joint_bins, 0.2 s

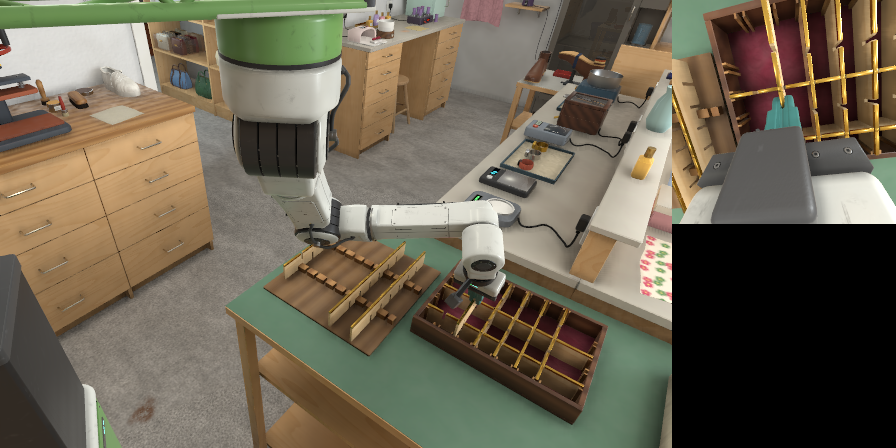R joints -61 37 91 107 -15 -92 -62, 788 -22 914, 39 19 -90, 43 -90 0, 4. Torso joints 589. Base. Camera 151 -481 1616, 39 71 -59, 89 -45 4

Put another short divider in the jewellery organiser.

129 127 126 122 125 131 130 0 128 128 128 128
